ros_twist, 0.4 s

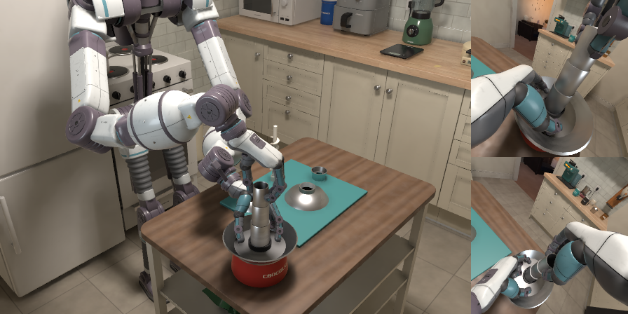R 832 -191 268, -5 0 -100, 91 42 -4, 32, tips 20 28 153, 30 81 155, 5 81 154. L 818 -183 104, 60 -48 -64, -63 -78 0, 54, tips 25 -6 153, 23 -108 155, 9 -54 91. Base. Camera 1543 -893 929, -66 57 -49, 66 75 -1

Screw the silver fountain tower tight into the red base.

right_twist: {linear: {x: 0.007, y: -0.005, z: -0.004}, angular: {x: 0.01, y: 0.03, z: -1.94}}
right_gripper: {position: 0.017}
right_thumb: {thumb_x: 0.000, thumb_y: 0.000, thumb_z: 0.000}
right_index: {index_x: 0.000, index_y: 0.000, index_z: 0.000}
right_middle: {middle_x: 0.000, middle_y: 0.000, middle_z: 0.000}
left_twist: {linear: {x: 0.000, y: 0.000, z: 0.000}, angular: {x: 0.00, y: 0.00, z: 0.00}}
left_gripper: {position: 0.055}
left_thumb: {thumb_x: 0.000, thumb_y: 0.000, thumb_z: 0.000}
left_index: {index_x: 0.000, index_y: 0.000, index_z: 0.000}
left_middle: {middle_x: 0.000, middle_y: 0.000, middle_z: 0.000}
cmd_vel: {linear: {x: 0.000, y: 0.000}, angular: {z: 0.000}}
